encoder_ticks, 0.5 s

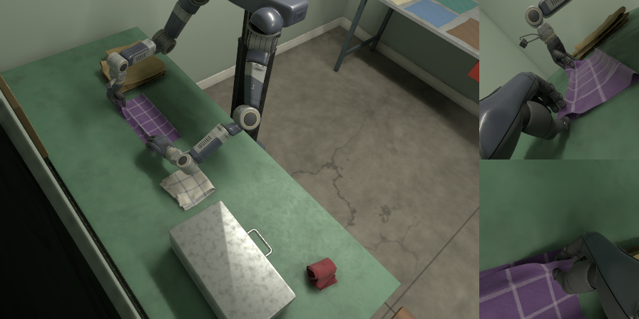R joints 23 36 -42 71 14 -93 64, 524 -190 826, -30 34 -89, 59 -67 -45, 0, tips 15 47 121, 21 56 125, 4 55 124, -12 52 122, -27 54 109. L joints 33 43 -61 35 119 -78 -117, 530 106 825, 12 -60 -79, -2 80 -60, 14, tips 15 -32 124, 21 -61 125, 4 -61 125, -13 -62 122, -28 -64 109. Torso joints 636. Base. Camera 946 981 2041, -44 -40 -80, -76 64 10
2312,2453,1570,2852,2210,987,2778,0,15,47,121,21,56,125,4,55,124,-12,52,122,-27,54,109,2428,2541,1353,2447,3401,1158,719,14,15,-32,124,21,-61,125,4,-61,125,-13,-62,122,-28,-64,109,636,0,0,2048

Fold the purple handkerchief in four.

2312,2453,1570,2852,2210,986,2778,0,19,65,111,20,41,119,4,51,121,-12,52,122,-27,55,109,2420,2584,1326,2398,3420,1149,813,15,15,-32,124,21,-62,125,4,-61,125,-13,-62,122,-28,-65,109,635,0,0,2048
